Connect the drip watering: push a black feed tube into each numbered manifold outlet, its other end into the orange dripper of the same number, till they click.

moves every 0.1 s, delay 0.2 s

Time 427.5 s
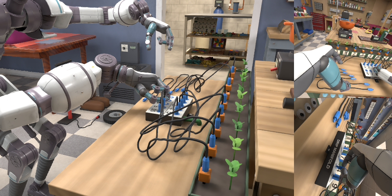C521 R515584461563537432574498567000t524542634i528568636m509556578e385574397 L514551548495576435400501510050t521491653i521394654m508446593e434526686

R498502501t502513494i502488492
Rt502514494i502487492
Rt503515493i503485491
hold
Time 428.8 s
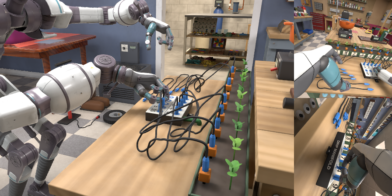C521 R514584461564537432574495567000t523543634i527568637m509556578e384575397 L514551548495576435400501510050t521491653i521394654m508446593e434526686

hold
hold
R500506500503500499500t506525485i506476482
R500508500506500498500t506529482i506473479
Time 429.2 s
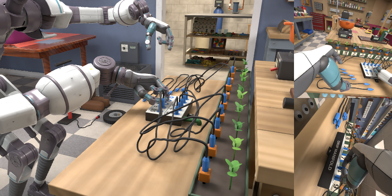C521 R514585461564538433574494567000t522543634i527568637m509556578e383576397 L514551548495576435400501510050t521491653i521394654m508446593e434526686

R500510500507500498500t507530481i507472478
R500512500506500498500
R500512500506500498500i507472477
R500514500506500498500e491508501
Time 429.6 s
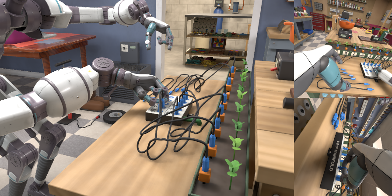C521 R514586461565541436574487566000t521544633i527568637m509556578e381578397 L514551548495576435400501510050t521491653i521394654m508446593e434526686

R501515500507500498500e490509501
R501515500506500498500e491510502
R500512501504500498500e493508502
Re496505502
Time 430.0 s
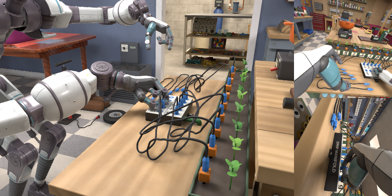C521 R514588461567544440573478565000t519544633i527569637m509556578e378580397 L514551548495576435400501510050t521491653i521394654m508446593e434526686

hold
hold
R500506501t507522488i505477484 L507502494
R499501500t503508497i502491496 L513504488e515507489
R498500500t500499500i500500499 L520518483501502503500
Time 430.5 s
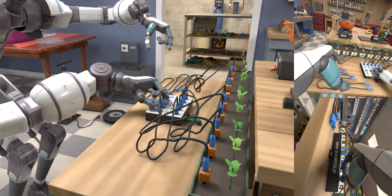C521 R514588461567544441573476564000t519545632i527569637m509556578e376581397 L514551548495576435400501510050t521491653i521394654m508446593e434526686

R498499500i500501500 L524531481501503506500
R497498501t500498500 L524541482501504509500
R496496502i500500499 L523544485502504511500
R493494505t500496500i499502499 L518546489502504511500
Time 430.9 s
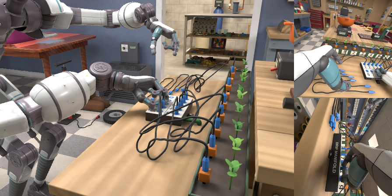C521 R513588461567545441573476564000t519544633i527571638m509556578e376581397 L521558542489576436401496512050t521491653i521394654m508446593e442532680

R490491507t502494500i499507498m500499504 L512546493502503510500e514515483
R484484508t503491500i499510497m500498508 L507539497501502506500
R478477506501500500500t504490500i499510498m500498509 L503530499
R475476497507502501500t503489500i499509499m500500508 L500517501
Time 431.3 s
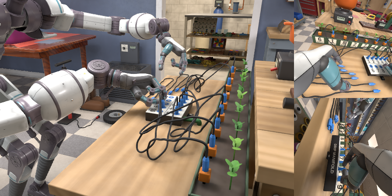C521 R511585463567545441573476564004t519540633i526574637m509555579e376581397 L528578537473575440404480518050t521491653i521394654m508446593e451541670

R476478486513505502500t502489502i499509500m500501506 L499506501
R479482481516507503500t499489508i499509502m500501504e485492488
R483486480517507503500t497490513i498510508e486493489
R487490480517507503500t497490515i497508511m500500501e486495491
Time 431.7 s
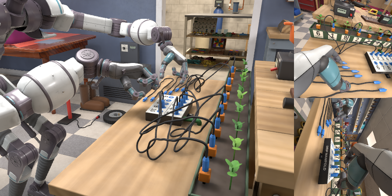C521 R501576462565551444575471559024t524527633i525587635m509554590e371578393 L529586537471574440404478519050t521491653i521394654m508446593e451544669

R488491481517508503500t499491512i497510515m500500501e486497493
R489491482517508502500t502491507i499505510e486497494
R489492483517507502500t501496503i500505506
R489493483517507503500t502499501
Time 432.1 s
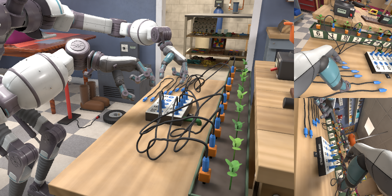C521 R494572454557567452582461542044t520513650i521601649m509554592e365576389 L529586536471575440404478519050t521491653i521394654m508446593e451544669

R490493483517507503500t499501500
R490493484517507502500t500501500
R490493485517507502500t499500500
R490493485517507503500
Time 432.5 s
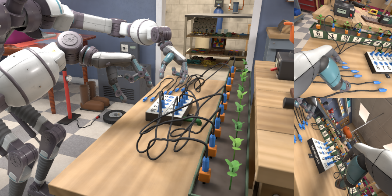C521 R489569447549580466587456522050t522509654i521606655m509555593e359575386 L529586536471575440404478519050t521491653i521394654m508446593e451544669

R491493485517507503500
R491493484516507503500
R490494484516507503500e485494494
R490493485517507502500e484494494
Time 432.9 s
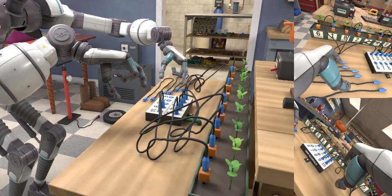C521 R484566442544588483590456502050t521509654i521606655m509555593e353574384 L529586536471575440404478519050t521491653i521394654m508446593e451544669

R490493485517507502500
R489494485517507503500
R490493484517507503500
R490493484517507503500
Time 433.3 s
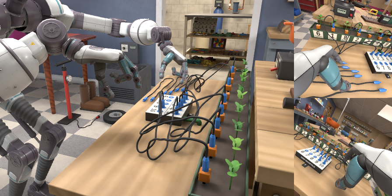C521 R480564436540592502590461482050t521509654i521606655m509555593e346572382 L529586536471575440404478519050t521491653i521394654m508446593e451544669

R489493484517507502500
R488493483517507502500
R488493483517507503500
R488492482517507503500
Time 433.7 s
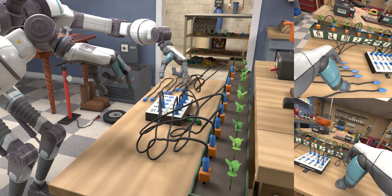C521 R475560430537590521589472464050t521509654i521606655m509555593e338570380 L529586536471575440404478519050t521491653i521394654m508446593e451544669

R487491480517507503500
R485490478517507503500
R483489477516507502500e474486495
R484489477511505501500
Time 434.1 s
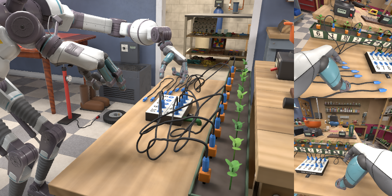C521 R470557423537584540585487449050t521509654i521606655m509555593e330568379 L529586536471575440404478519050t521491653i521394654m508446593e451544669

R486490479506502501500
R491494487503501501500
hold
hold
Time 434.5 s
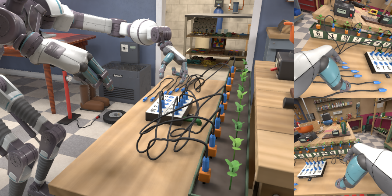C521 R463552414538577551581498442050t521509654i521606655m509555593e319562377 L529586536471575440404478519050t521491653i521394654m508446593e451544669

hold
L500504500500500501500
L501509500
L501512500
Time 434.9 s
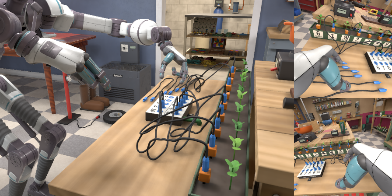C521 R462551413538576552581499441050t521509654i521606655m509555593e318561377 L529586536471575440404478519050t521491653i521394654m508446593e451544669

L501512500501500500500
L500510500
L501507499
L505504498
